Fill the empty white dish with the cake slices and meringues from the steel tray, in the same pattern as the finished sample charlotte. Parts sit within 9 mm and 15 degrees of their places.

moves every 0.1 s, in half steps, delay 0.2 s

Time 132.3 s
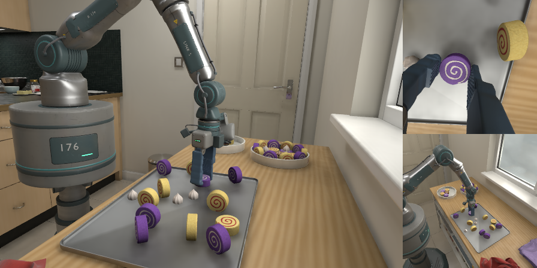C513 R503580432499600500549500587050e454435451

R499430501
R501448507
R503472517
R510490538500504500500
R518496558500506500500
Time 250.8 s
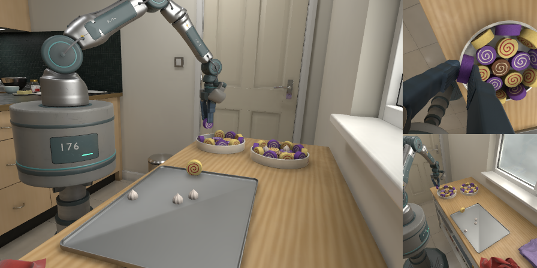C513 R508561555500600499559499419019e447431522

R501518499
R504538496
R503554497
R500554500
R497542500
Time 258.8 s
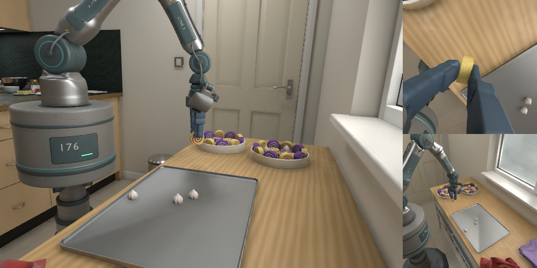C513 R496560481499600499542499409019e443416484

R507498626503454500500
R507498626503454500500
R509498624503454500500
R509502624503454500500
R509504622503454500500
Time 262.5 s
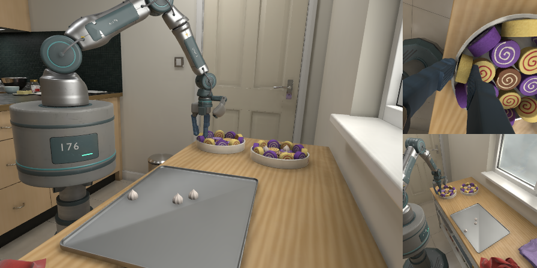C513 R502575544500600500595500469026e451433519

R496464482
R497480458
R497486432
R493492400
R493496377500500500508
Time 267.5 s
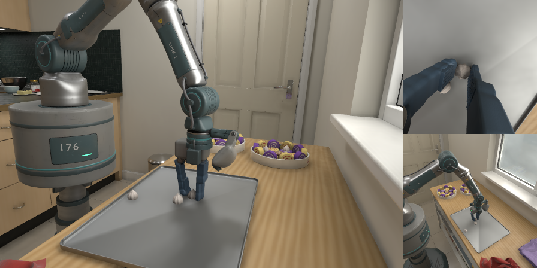C513 R496585407500600500594500466025e450441436

R497490500
R497478500
R497458500
R499442501
R500430508
R501432521500498500500
R506446542500494500500
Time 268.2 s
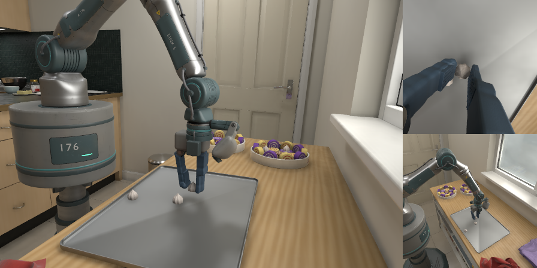C513 R497576407500600500594500466025e447433438

R509466565501490501500
R514484596501486501500
R520492619500484500500
R521496631500484500500
R520496633500482500500
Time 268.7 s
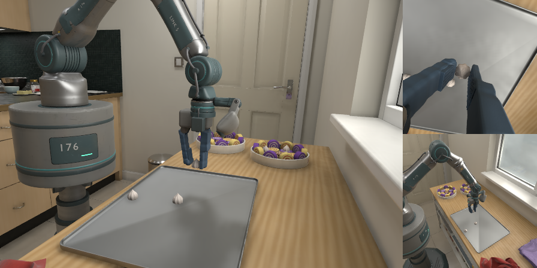C513 R499567424499600500596501474025e447426451

R520498630501482499500
R519498631503482500500
R520498633503482500500
R521498631501482499500
R521498631501482499500
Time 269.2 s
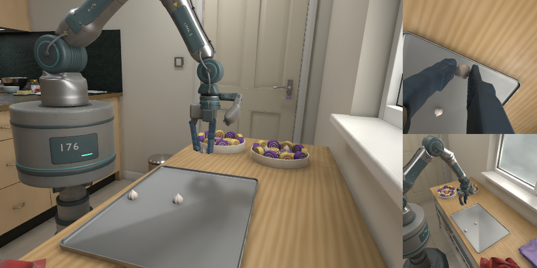C513 R505566458499600499599501489025e451424470

R521498631503482500500
R521498631503482500500
R521498631501482499500
R520496633501482499500
R520496633503482500500
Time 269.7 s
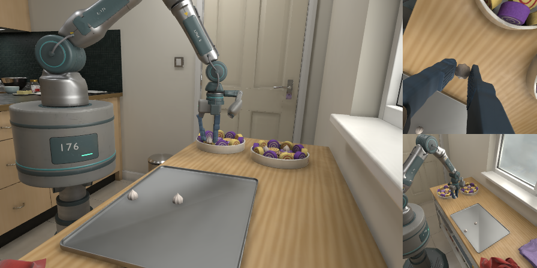C513 R511567492499600499600501505025e453426490

R521496631503482500500
R521498631501482499500
R523500633501482499500
R521504629501484499500
R519504612503486500500
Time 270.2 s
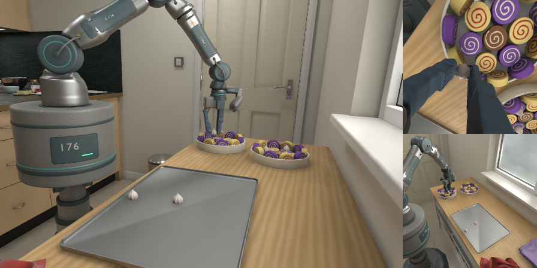C513 R516567526500600499598501521025e454433509

R513502592503488500500
R509500565501490499500
R506500542501494499500
R503498520
hold
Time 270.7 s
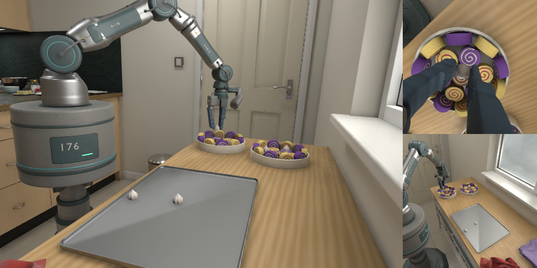C513 R520568550500600499595501532025e455441520

hold
hold
R503512497
R506526494
R504538496
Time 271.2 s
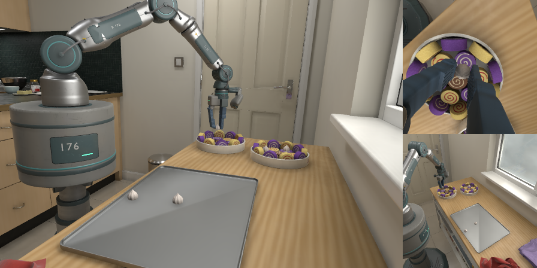C513 R521568552500600500595500533025e455442520

R500536497
R496530499
R497518500
R497510500
R497506500
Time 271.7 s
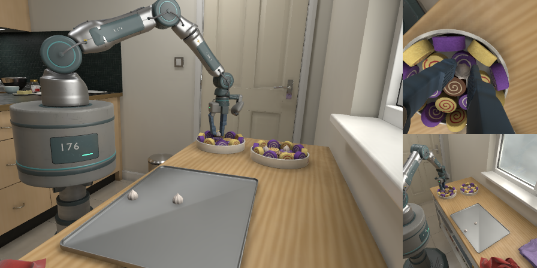C513 R522577551500600500595500533025e458447521

R497502500
R499500501500500500507
hold
hold
hold
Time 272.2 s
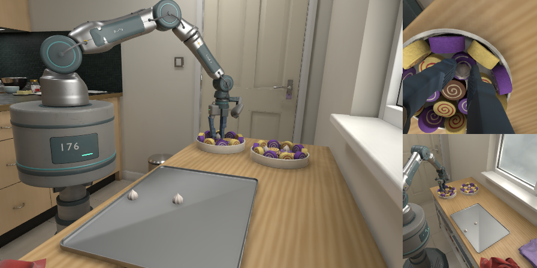C513 R522579551500600500595500533025e459449521

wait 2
R500494500
R501488501
R500462500
R497438500
R496438493
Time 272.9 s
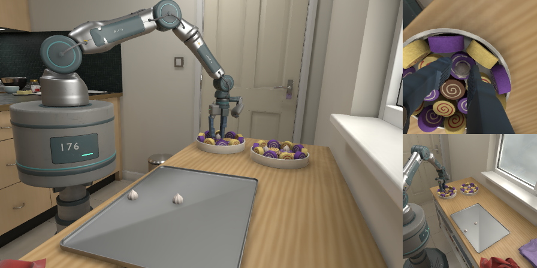C513 R522578551499600500595501533032e458447521

R493460482
R489480460500502500500
R484486439500504500500
R476492411
R471494390500506500503
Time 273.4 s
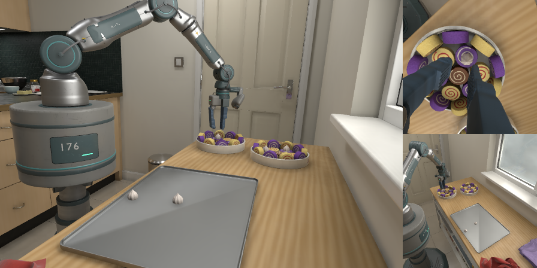C513 R521567545500600500595500532032e455438516

R467498377500506500500
R469498376499506501500
R467498377499506501500
R469498378499506501500
R467498377499506501500
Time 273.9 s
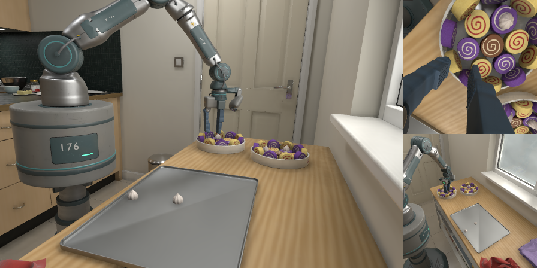C513 R514567516500600501596500527035e454428499

R469498376497506500500
R469496376497506500500
R469496378499506499500
R467498377499506501500
R469498376499508501500
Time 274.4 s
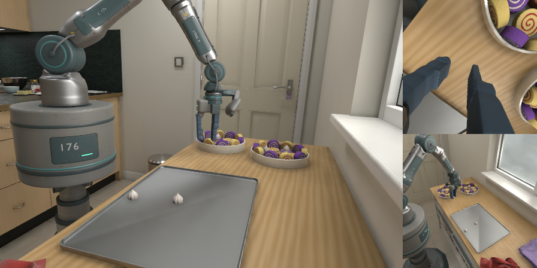C513 R507566484500600501598500522035e451423481

R469498376
R469496376497506500500
R467496377497506500500
R467496377497508500500
R470498377
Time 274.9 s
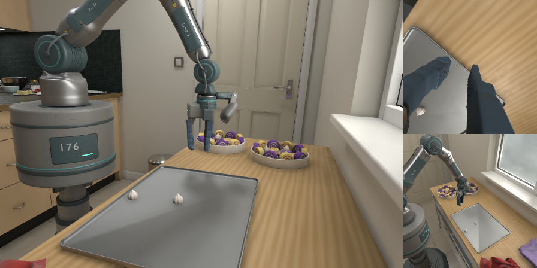C513 R499566452499600501599500516035e447422462

R470500377499506501500
R469504376499506501500
R469510378499506499500
R473512394499506499500
R477510412
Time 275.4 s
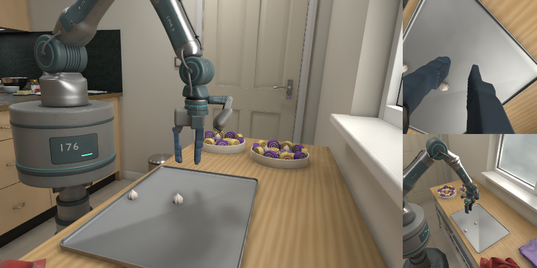C513 R492567420499600501599501511035e443425444

R484506439497504500500
R489504460
R494500480
hold
hold
